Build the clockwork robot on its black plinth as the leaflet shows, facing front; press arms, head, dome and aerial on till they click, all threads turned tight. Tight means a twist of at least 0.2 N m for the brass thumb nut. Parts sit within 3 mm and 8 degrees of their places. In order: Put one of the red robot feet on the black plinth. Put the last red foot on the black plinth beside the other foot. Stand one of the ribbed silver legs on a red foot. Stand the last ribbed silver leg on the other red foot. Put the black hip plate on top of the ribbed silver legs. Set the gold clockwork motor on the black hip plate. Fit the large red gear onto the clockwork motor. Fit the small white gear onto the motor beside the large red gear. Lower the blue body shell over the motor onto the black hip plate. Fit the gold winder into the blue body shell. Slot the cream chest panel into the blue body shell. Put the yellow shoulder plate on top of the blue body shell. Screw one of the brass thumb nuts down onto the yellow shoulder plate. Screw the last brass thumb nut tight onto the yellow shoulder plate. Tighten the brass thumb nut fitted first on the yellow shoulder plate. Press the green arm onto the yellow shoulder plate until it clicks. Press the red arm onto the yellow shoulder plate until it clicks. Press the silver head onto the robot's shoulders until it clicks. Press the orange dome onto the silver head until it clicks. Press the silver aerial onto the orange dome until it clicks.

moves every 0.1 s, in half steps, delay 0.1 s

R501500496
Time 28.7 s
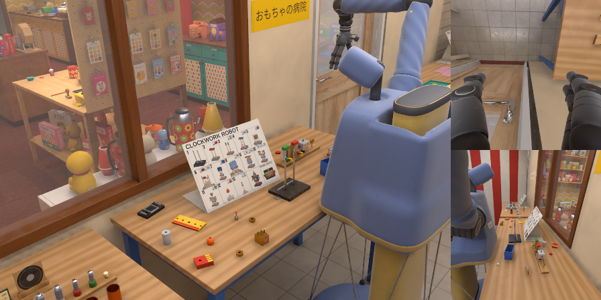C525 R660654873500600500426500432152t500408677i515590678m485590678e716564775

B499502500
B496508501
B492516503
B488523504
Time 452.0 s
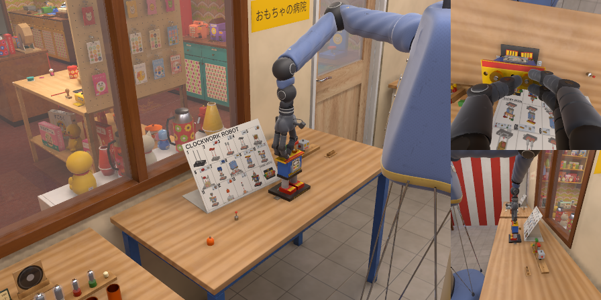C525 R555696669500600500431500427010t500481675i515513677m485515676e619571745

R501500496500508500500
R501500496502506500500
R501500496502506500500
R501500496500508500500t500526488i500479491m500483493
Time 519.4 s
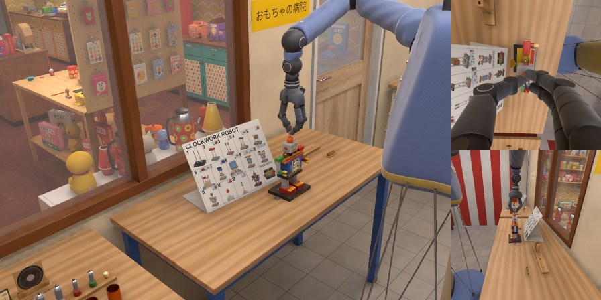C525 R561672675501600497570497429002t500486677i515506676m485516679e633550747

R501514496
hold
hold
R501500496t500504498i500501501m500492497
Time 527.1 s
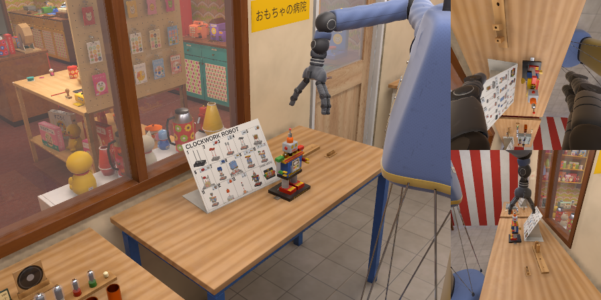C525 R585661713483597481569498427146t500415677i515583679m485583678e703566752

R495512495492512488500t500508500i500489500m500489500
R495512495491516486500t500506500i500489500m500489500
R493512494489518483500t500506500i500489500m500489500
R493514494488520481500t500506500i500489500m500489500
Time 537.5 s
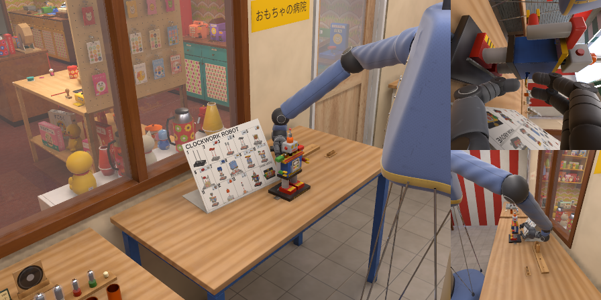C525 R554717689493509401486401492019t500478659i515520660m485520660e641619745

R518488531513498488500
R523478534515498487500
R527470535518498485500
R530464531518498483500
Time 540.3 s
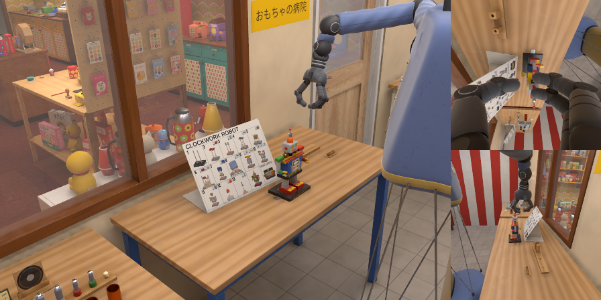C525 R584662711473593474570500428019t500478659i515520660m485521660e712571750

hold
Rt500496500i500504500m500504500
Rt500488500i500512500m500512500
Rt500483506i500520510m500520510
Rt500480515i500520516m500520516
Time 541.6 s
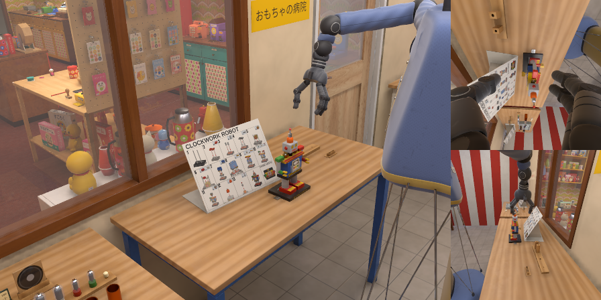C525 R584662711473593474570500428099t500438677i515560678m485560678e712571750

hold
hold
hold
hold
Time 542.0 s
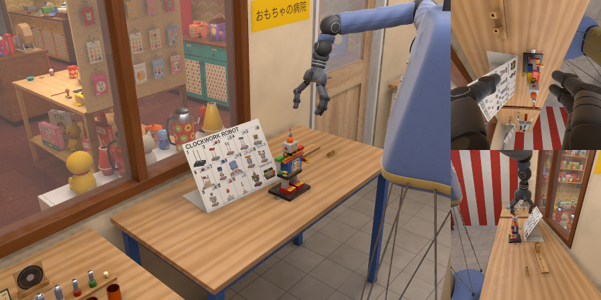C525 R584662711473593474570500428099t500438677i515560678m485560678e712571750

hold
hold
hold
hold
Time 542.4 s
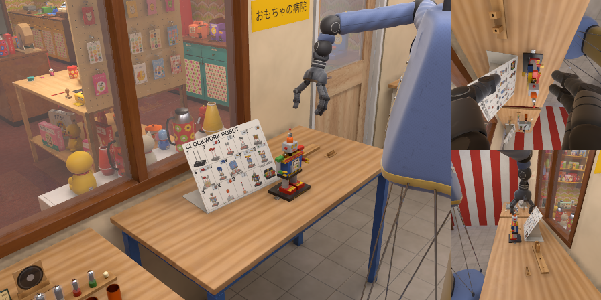C525 R584662711473593474570500428099t500438677i515560678m485560678e712571750

done
